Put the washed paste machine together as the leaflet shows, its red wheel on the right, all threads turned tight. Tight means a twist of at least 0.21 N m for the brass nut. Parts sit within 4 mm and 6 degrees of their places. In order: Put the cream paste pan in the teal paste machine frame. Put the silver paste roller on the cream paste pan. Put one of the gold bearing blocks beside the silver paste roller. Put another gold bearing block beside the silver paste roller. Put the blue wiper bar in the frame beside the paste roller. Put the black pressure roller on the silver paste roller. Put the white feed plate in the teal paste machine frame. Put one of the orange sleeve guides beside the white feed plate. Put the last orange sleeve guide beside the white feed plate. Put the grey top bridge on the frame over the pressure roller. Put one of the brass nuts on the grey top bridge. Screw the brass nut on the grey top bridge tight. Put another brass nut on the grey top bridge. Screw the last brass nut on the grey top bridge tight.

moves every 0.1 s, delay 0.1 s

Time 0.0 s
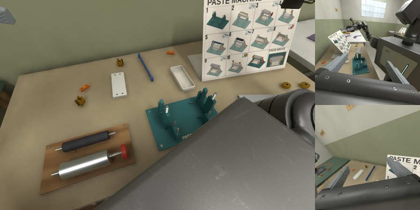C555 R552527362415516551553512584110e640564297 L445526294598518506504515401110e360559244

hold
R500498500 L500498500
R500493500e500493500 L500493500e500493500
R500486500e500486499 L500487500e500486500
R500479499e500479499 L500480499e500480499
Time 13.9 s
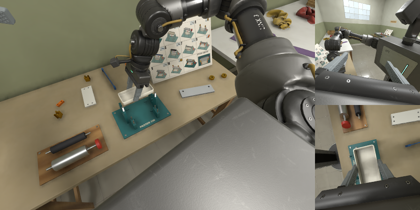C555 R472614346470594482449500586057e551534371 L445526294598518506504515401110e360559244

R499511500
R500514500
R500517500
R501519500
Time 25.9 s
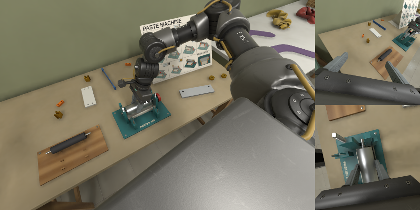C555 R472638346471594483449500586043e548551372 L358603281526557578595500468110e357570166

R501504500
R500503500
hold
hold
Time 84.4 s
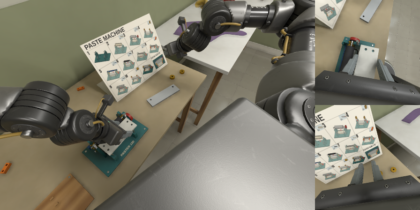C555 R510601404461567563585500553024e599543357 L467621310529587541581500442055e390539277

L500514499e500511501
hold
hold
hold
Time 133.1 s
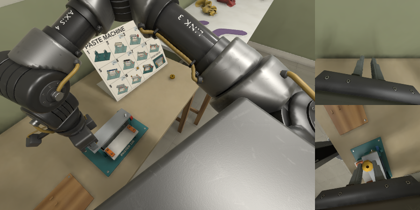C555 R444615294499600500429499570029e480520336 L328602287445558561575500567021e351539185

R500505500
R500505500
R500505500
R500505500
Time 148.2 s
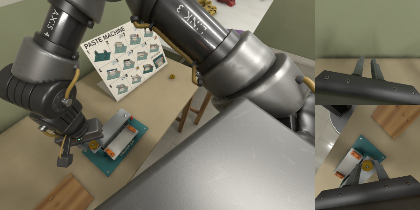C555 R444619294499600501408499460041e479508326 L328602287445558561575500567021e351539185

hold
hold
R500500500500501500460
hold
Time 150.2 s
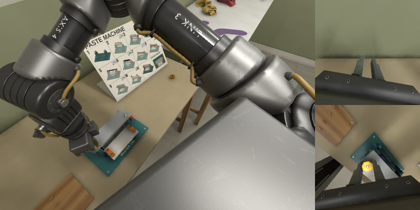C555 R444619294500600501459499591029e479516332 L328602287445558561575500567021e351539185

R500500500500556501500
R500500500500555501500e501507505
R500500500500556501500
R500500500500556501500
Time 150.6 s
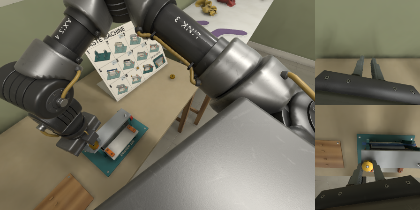C555 R444619294500600500544500590029e479519334 L328602287445558561575500567021e351539185

R500500500500556501500
R500500500500555501500e500507504
R500500500500555501500
R500500500500555501500
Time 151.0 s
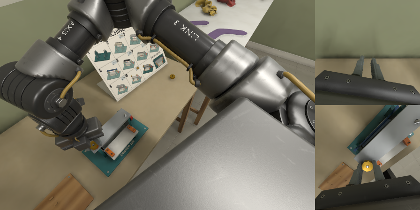C555 R444620294500600501595500532029e479523336 L328602287445558561575500567021e351539185

R500500500500556501500
R500500500500555501500e501507504
R500500500500556502500e501500501
R500500500500555502500e501494499
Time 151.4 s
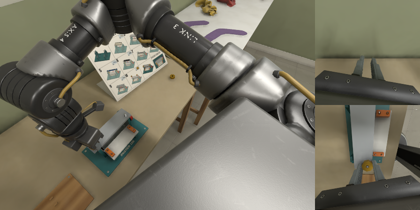C555 R444620294500600500594500465029e479527337 L328602287445558561575500567021e351539185

R500500500500554501500
R500500500500555501500e500503501
R500500500500556501500
R500500500500556501500
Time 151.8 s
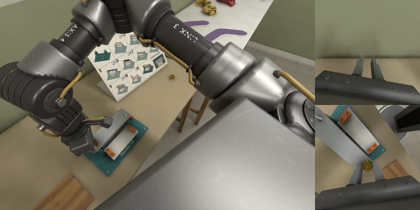C555 R444620294500600501532501405029e479526337 L328602287445558561575500567021e351539185

R500500500500543501500
R500500500500522501500
hold
hold
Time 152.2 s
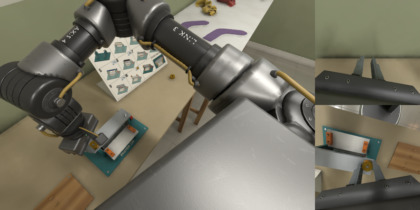C555 R444620294500600501483501401029e479529338 L328602287445558561575500567021e351539185

R500500500500500501512
hold
hold
hold
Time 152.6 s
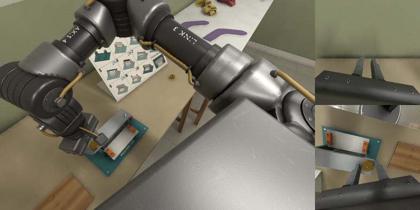C555 R444620294499600501483500401041e479529339 L328602287445558561575500567021e351539185

R501500500500496500500
R501500500500478500500e500493497
R500500500500458500500
R500500500501447500500
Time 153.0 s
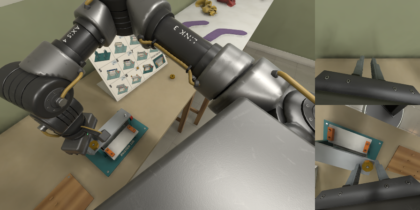C555 R444620294499600501495501400041e479528338 L328602287445558561575500567021e351539185

R500500500501446499500
R500499500501446499500
R500499500500445500500e500490495
R501500500500445500500
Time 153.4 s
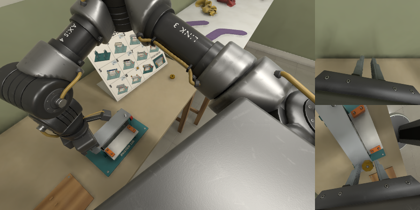C555 R444620294499600501572501431041e479525337 L328602287445558561575500567021e351539185

R501500500500444500500
R500500500501445500500
R500499501501445500500
R500500500501445500500e500489494
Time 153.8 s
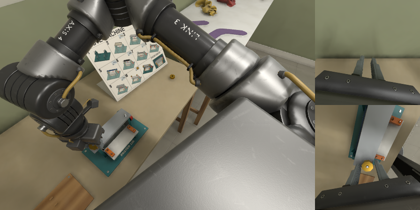C555 R444620294499600501600501502041e479522336 L328602287445558561575500567021e351539185

R500500500500445500500
R500500500501445500500
R501500500501445499500
R501500500501445499500e499490493
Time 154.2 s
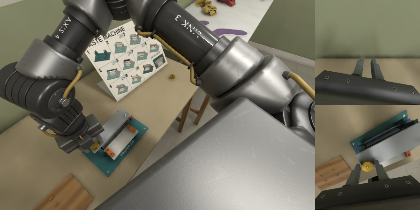C555 R444620294499600501569500572041e479518334 L328602287445558561575500567021e351539185

R500499500500444500500
R500499500500445500500
R500500500500444500500
R500500501501445500500e499490492
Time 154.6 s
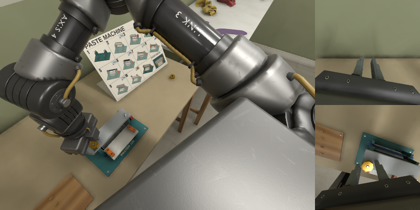C555 R444620294499600501498499600041e479515331 L328602287445558561575500567021e351539185

R500500500501445500500
R500499500501445500500
R501500499500445499500
R500500500500445499500e500491492
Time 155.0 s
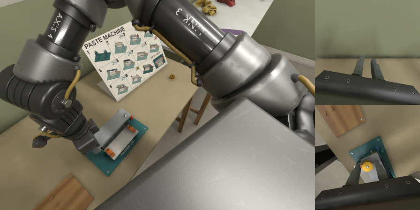C555 R444620294499600501427498569041e479511328 L328602287445558561575500567021e351539185

R500500501500445500500
R500499500500446500500
R501499500501445500500e500501501
R500500500501445500500
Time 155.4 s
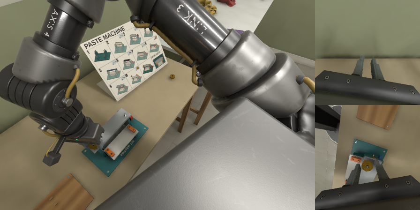C555 R444619294499600501400499497041e479508326 L328602287445558561575500567021e351539185

R500501500500449500500
R500500501500467499500
hold
R500500499500498500500
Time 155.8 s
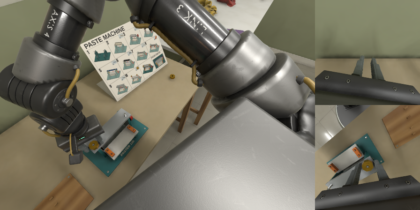C555 R444620294499600500418500442041e479508325 L328602287445558561575500567021e351539185

R500500499500500500460
hold
hold
hold
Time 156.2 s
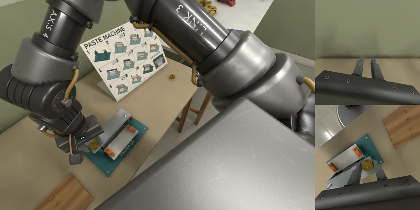C555 R444620294500600500419500442030e478508325 L328602287445558561575500567021e351539185

R500500500
hold
R500500500500504501500
R500500500500522501500
R500500500500542501500
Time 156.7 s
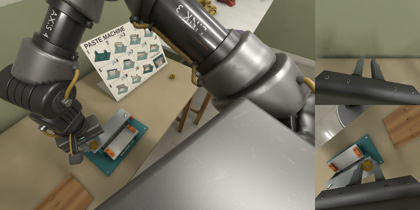C555 R444620294500600500417500444029e478508325 L328602287445558561575500567021e351539185

R500500500500552501500
R500500500500555501500e501507508
R500500500499556501500
R500500500499556501500
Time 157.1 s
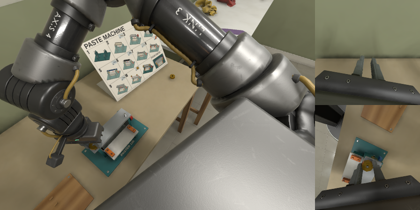C555 R444620294500600501400500506029e478511328 L328602287445558561575500567021e351539185

R500500500500555501500e501507507
R500500500500555501500
R500500500500555501500
R500500500500556502500e501507506
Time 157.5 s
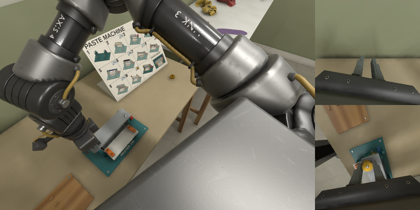C555 R444620294500600501434500575029e479514330 L328602287445558561575500567021e351539185

R500500500500556502500
R500500500500556501500
R500500500500555501500
R500500500499555501500e501507505
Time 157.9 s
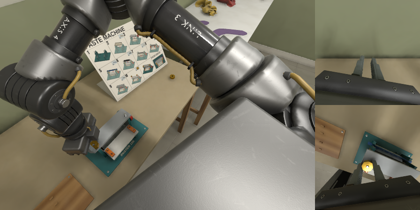C555 R444620294499600501507499600029e479518333 L328602287445558561575500567021e351539185

R500500500499555501500
R500500500499556501500
R500500500499555501500
R500500500499556501500
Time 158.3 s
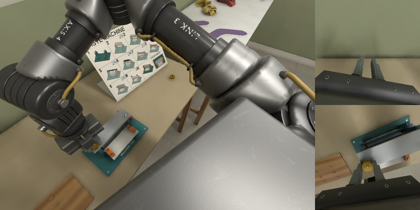C555 R444620294500600501576500566029e479521335 L328602287445558561575500567021e351539185

R500500500499556501500e501508505
R500500500499556501500
R500500500499556501500
R500500500499556501500
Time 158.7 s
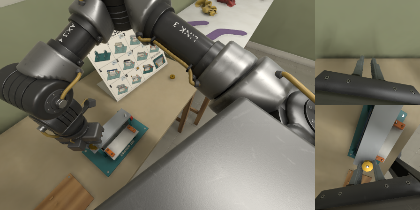C555 R444620294500600501600500493029e479525337 L328603287445558561575500567021e351539185

R500500500500555501500e501506504
R500500500500554501500e501495499
R500500500500556501500e501493498
R500500500500556501500
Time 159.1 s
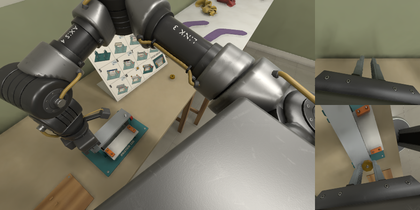C555 R444620294500600500565500424029e479527337 L328602287445558561575500567021e351539185

R500500500500556501500
R500500500500551501500e500507503
R500500500500534501500
hold
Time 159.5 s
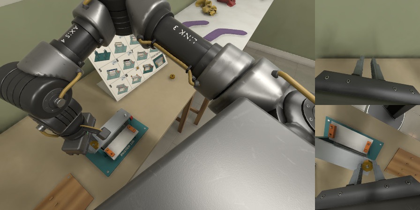C555 R444620294500600500494500400029e479528338 L328602287445558561575500567021e351539185

hold
R500500500500500501500
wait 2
R500500500500500501512
hold
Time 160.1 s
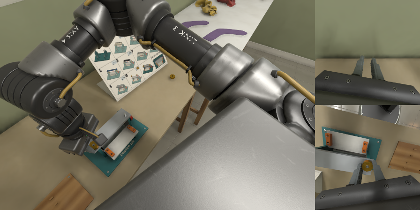C555 R444620294500600500482500402029e479528338 L328602287445558561575500567021e351539185

hold
hold
R500500500500488500500
R500500500500467500500
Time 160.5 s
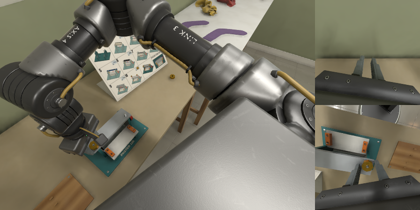C555 R444620294499600500482500402041e479528338 L328602287445558561575500567021e351539185

R501500500501451500500e500491497
R501500500501446500500
R500500500501445500500
R500500500500445499500e500491496
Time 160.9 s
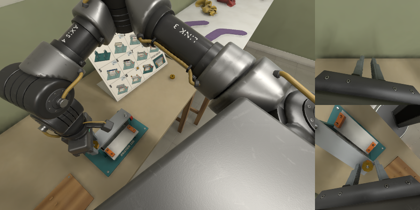C555 R444620294499600501539501408041e479526337 L328602287445558561575500567021e351539185

R500500501501445499500
R500499500501444500500
R501499500500445500500
R500499500500445500500e501490496
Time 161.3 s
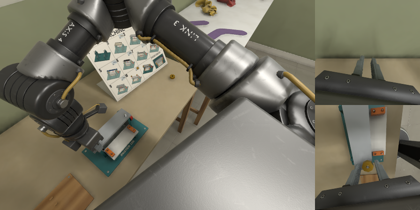C555 R444620294499600501593501463041e479523336 L328602287445558561575500567021e351539185

R500500501501445500500
R500500500501445500500
R500500499500444500500
R501500500500445499500e500490494
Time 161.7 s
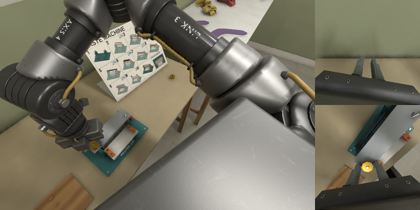C555 R444620294499600501592501540041e479519334 L328602287445558561575500567021e351539185

R501500500501445500500
R500499500501446500500
R500500500500445500500
R500500500500445500500e500491494
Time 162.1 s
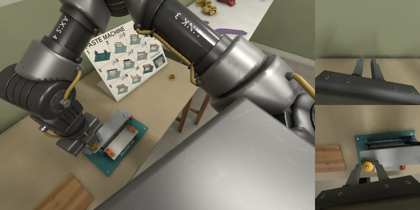C555 R444620294499600501537500593041e479515331 L328602287445558561575500567021e351539185

R500500501501445500500
R500499500501445500500
R500499500500445500500
R501500500500445499500e499491492
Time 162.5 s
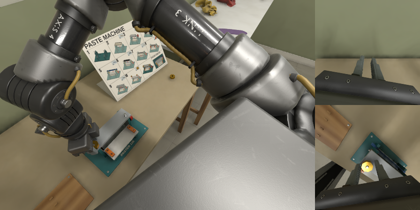C555 R444620294499600501470499595041e479512329 L328602287445558561575500567021e351539185

R501500500501445499500
R500500500501445500500
R500500499500445500500
R500500500500445500500e501502502
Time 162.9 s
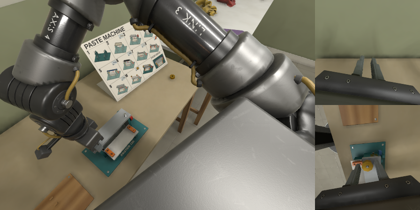C555 R444620294499600501407499537041e478509326 L328603287445558561575500567021e351539185

R500500500500445500500
R500500500500445500500
R500499501501456500500
R501499500501478500500
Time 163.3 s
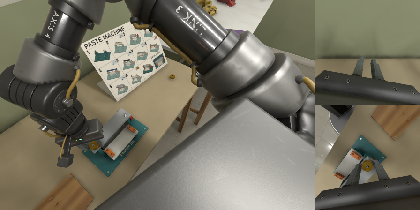C555 R444620294499600500408499460041e478508325 L328602287445558561575500567021e351539185

R501500500
hold
R500500500500500500460
R500500500
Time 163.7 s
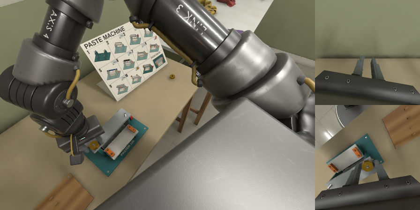C555 R444620294499600501418499443041e478507324 L328602287445558561575500567021e351539185

hold
hold
hold
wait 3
R500500500500522500500
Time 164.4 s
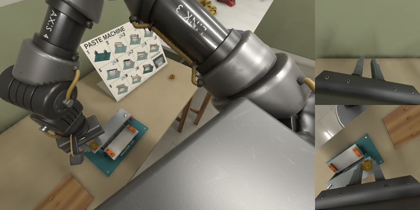C555 R444620294499600501418499443029e478507324 L328602287445558561575500567021e351539185

R500500500499544500500
R500500500499555500500
R500500500499555500500e501507507
R500500500499555501500
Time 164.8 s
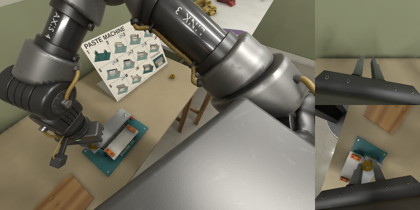C555 R444620294499600501400499498029e478510327 L328602287445558561575500567021e351539185

R500500500499555501500
R500500500499555501500
R500500500499556501500e501508508
R500500500499556501500
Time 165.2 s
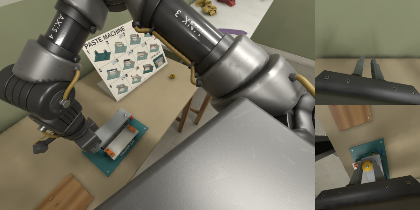C555 R444620294500600501428499570029e479513329 L328602287445558561575500567021e351539185

R500500500500555501500
R500500500500555501500
R500500500500555501500e501507506
R500500500500556501500
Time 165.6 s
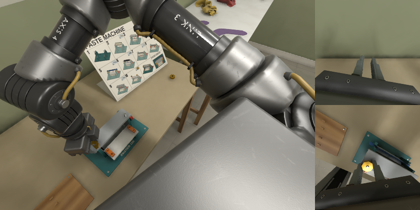C555 R444620294500600501498499600029e479517332 L328602287445558561575500567021e351539185

R500500500500555501500
R500500500500555501500e501508506
R500500500500555501500
R500500500500555501500
